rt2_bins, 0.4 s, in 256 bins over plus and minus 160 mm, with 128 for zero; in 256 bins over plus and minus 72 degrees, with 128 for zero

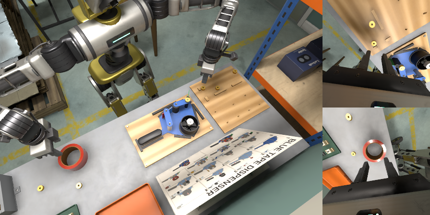R 264 -406 1005, 0 0 -100, -96 29 0, 44. L 357 237 966, 1 -1 -100, 57 -82 1, 33. Base. Camera 653 -209 1659, -38 26 -89, 61 79 -3

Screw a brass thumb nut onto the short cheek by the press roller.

0 128 128 128 128 128 128 153 126 136 84 128 129 173 179 128 128 128
